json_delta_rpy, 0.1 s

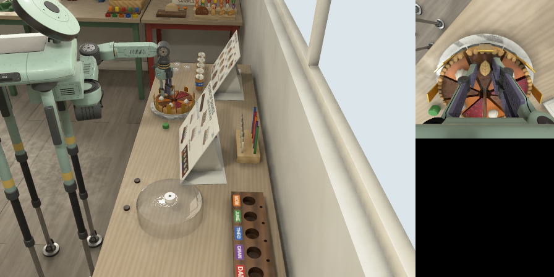R 611 319 68, 0 0 -100, 82 57 0, 28. Base. Camera 369 -1531 1045, 21 80 -57, 97 -24 2

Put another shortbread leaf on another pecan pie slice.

{"arm": {"position": {"x": 0.0, "y": 0.0, "z": 5.4}, "grip": 0.29}}
